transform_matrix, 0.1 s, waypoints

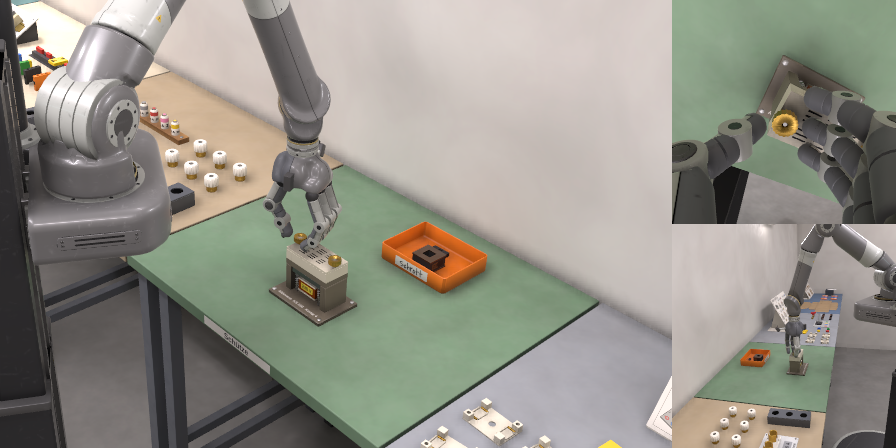R 439 254 133, 0 0 -100, 78 -62 0, 33, tips 0 -29 176, 30 26 178, 0 27 178, -30 26 178. Base. Camera 62 -1297 1123, 24 82 -52, 97 -25 4
matrix: 0.621 0.784 -0.003 0.439 0.784 -0.621 -0.003 0.254 -0.004 0.000 -1.000 0.133; gripper: 0.033; thumb: 0.000 -0.029 0.176; index: 0.030 0.026 0.178; middle: 0.000 0.027 0.178; ring: -0.030 0.026 0.178
base: 0.000 0.000 0.000

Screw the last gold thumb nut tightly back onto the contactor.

matrix: -0.271 0.963 0.002 0.439 0.963 0.271 0.002 0.254 0.002 0.003 -1.000 0.133; gripper: 0.034; index: 0.030 0.027 0.178
